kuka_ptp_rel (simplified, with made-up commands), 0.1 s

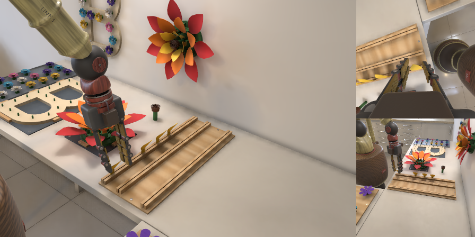R joints 9 -15 52 108 -17 28 98, 441 -105 73, 12 -16 -98, -99 4 -13, 40. Torso joints 217. Base. Camera 53 -737 647, 59 62 -51, 74 -66 6

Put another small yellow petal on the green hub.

PTP_REL {A1 0.12, A2 0.11, A3 0.04, A4 -0.05, A5 -0.03, A6 -0.12, A7 -0.08}
